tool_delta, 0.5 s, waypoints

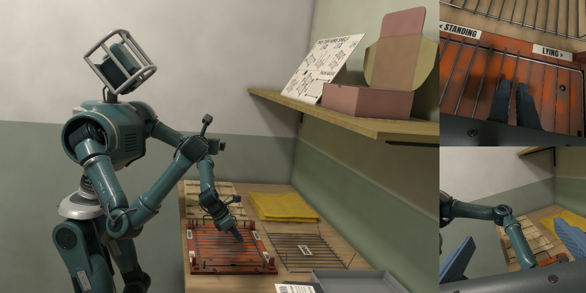R -27 249 1198, 11 9 99, 99 0 -12, 110. L 132 638 1309, 64 77 9, 14 0 -99, 11. Base. Camera 691, 2 21 98, 100 -9 0

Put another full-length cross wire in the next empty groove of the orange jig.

R500500500 L524400477517501481500
